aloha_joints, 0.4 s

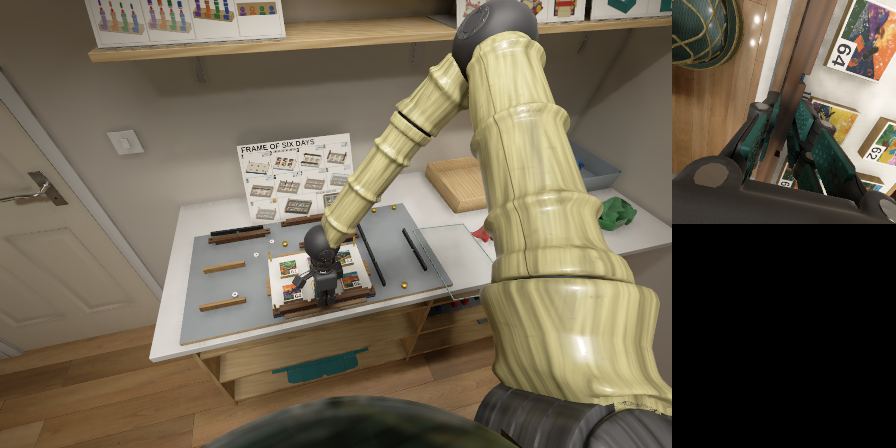R joints 118 29 24 124 84 35 4, 562 -193 908, 0 0 -100, 98 -18 0, 20. Torso joints 800. Base. Head -24 44. Camera 125 -34 1652, 66 -29 -70, -41 -91 0
[2.058, 0.502, 0.427, 2.165, 1.469, 0.614, 0.066, 0.18, 0.800, 0.000, 0.000, 0.000, -0.418, 0.771]

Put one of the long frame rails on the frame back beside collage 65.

[2.058, 0.502, 0.426, 2.166, 1.467, 0.614, 0.068, 0.31, 0.800, 0.000, 0.000, 0.000, -0.416, 0.771]
